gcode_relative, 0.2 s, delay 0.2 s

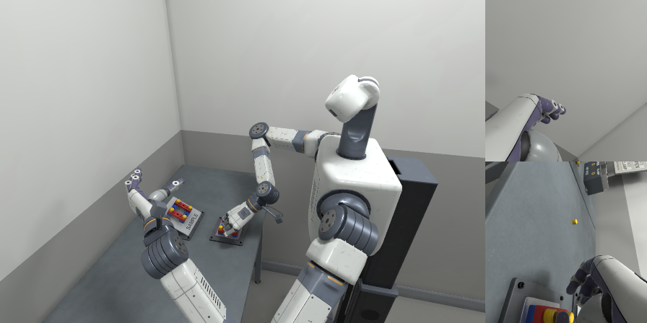R 422 -44 51, 53 -21 -82, 42 91 4, 14, tips 18 27 106, 17 67 108, 7 44 74, -10 40 66, -21 39 59. L 543 188 426, 3 -99 13, -99 -5 -14, 96, tips 15 12 123, 21 -106 124, 4 -106 125, -13 -107 122, -28 -104 102. Camera 204 693 784, 19 -86 -48, -97 -22 0

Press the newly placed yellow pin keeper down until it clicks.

T1 G91 G1 X-0.6 Y-0.4 Z-5.8 A0.0 B0.0 C0.0 S14.0
T2 G91 G1 X0.0 Y-0.1 Z0.0
